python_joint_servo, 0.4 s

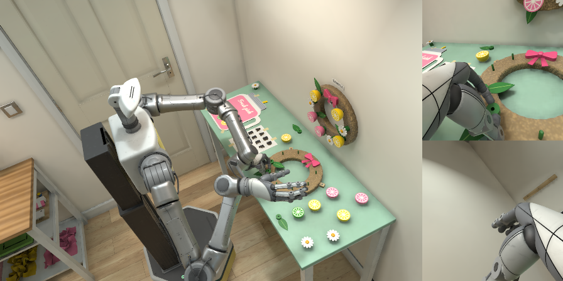R joints -6 57 16 142 -18 -77 131, 480 -542 425, 99 -10 -8, -7 -93 37, 104, tips 9 -10 133, 25 112 135, 7 113 135, -11 113 131. L joints 88 -1 -86 78 -134 98 -29, 544 -197 45, 30 -23 -93, -70 -71 -4, 9, tips 17 -32 122, 18 -67 124, 7 -47 73, -11 -45 65. Torso joints 669. Base. Camera 155 -1113 1301, 13 71 -70, 90 -37 -21
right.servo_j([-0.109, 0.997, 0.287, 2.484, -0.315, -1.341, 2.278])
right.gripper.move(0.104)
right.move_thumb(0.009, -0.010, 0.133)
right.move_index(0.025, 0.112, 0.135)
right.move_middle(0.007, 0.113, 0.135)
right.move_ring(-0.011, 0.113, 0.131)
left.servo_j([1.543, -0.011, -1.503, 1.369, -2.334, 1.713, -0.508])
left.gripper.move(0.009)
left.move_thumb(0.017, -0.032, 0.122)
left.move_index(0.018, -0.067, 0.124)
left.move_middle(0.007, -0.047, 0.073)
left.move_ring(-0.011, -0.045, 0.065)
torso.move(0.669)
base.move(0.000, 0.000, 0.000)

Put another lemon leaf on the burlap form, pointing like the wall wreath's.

right.servo_j([-0.110, 0.996, 0.287, 2.484, -0.316, -1.340, 2.278])
left.servo_j([1.523, -0.024, -1.523, 1.350, -2.350, 1.695, -0.500])
left.gripper.move(0.005)
left.move_thumb(0.017, -0.036, 0.121)
left.move_index(0.018, -0.065, 0.123)
left.move_ring(-0.011, -0.044, 0.064)
